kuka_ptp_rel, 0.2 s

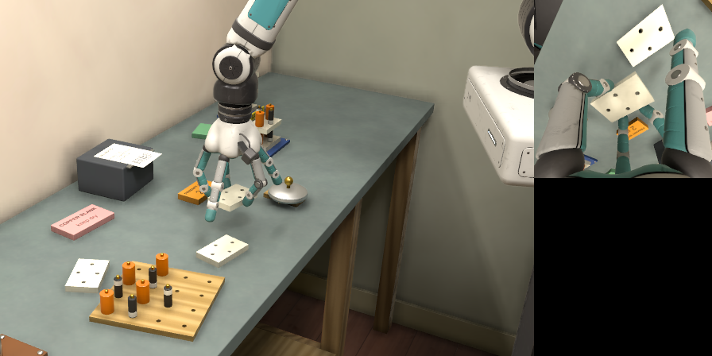R joints 8 46 106 0 28 24, 563 -69 75, 0 0 -100, 85 -53 0, 55, tips 0 -35 146, 100 -33 140, 20 29 146, -21 29 146, -99 -32 141. Torso joints 778. Camera 437 1116 673, 5 -90 -43, -100 -8 5

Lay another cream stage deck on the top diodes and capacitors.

PTP_REL {A1 5.40, A2 -0.81, A3 -0.72, A4 0.45, A5 1.53, A6 -6.62}
GRIP(40.2)
SET_little({little_x 6.1, little_y 2.2, little_z 3.8})
